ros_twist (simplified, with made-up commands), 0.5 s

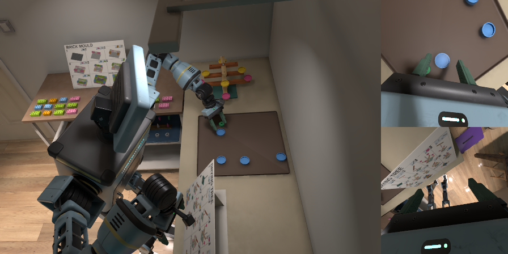R 431 -199 403, 0 0 -100, 0 -100 0, 110. L 323 491 80, 44 -21 -87, -42 -91 1, 62. Base. Camera 727 -471 1274, -35 56 -75, 91 39 -12

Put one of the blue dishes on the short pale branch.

right_twist: {linear: {x: 0.000, y: 0.000, z: 0.000}, angular: {x: 0.00, y: 0.00, z: 0.00}}
right_gripper: {position: 0.110}
left_twist: {linear: {x: -0.003, y: -0.003, z: -0.043}, angular: {x: 0.00, y: 0.00, z: 0.00}}
left_gripper: {position: 0.062}
cmd_vel: {linear: {x: 0.000, y: 0.000}, angular: {z: 0.000}}
